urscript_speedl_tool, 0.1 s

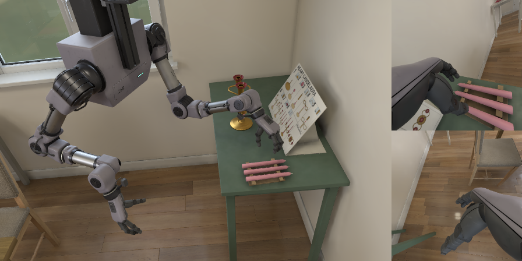R -315 963 710, 58 75 31, -18 48 -86, 96, tips 15 -12 123, 26 105 124, 5 106 125, -16 106 122, -40 102 103. L 220 894 973, -1 98 -18, -74 11 66, 66, tips 15 -6 124, 24 -87 125, 5 -87 126, -11 -40 66, -27 -37 60. Base. Camera 1033, -6 62 78, 99 10 0

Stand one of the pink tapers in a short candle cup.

speedl(in_tool([0.000, 0.000, 0.000, 0.00, 0.00, 0.00]), a=5) # right
rq_move(0) # right
set_thumb([0.000, 0.000, 0.000]) # right
set_index([0.000, 0.000, 0.000]) # right
set_middle([0.000, 0.000, 0.000]) # right
set_ring([0.000, 0.000, 0.000]) # right
set_little([0.000, 0.000, 0.000]) # right
speedl(in_tool([0.043, -0.047, 0.050, -0.19, -0.10, 0.64]), a=5) # left
rq_move(80) # left
set_thumb([0.000, 0.000, 0.000]) # left
set_index([0.000, 0.000, 0.000]) # left
set_middle([0.000, 0.000, 0.000]) # left
set_ring([0.000, 0.000, 0.000]) # left
set_little([0.000, 0.000, 0.000]) # left
set_base([0.000, 0.000, 0.00])
